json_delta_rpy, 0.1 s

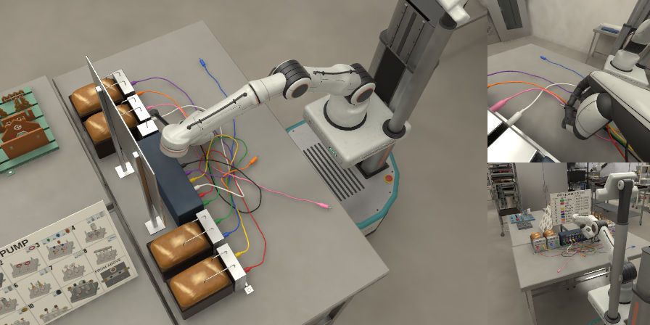R 667 -169 31, 10 -43 -90, -98 -20 -1, 0, tips 25 60 154, 26 86 156, 9 64 89, -14 61 80, -31 59 72. Base. Camera 1070 799 1583, -29 -42 -86, -86 51 4

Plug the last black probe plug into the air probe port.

{"arm": {"position": {"x": -0.1, "y": 0.0, "z": 0.6}, "rotation": {"roll": 0.0, "pitch": 0.0, "yaw": 0.2}}}
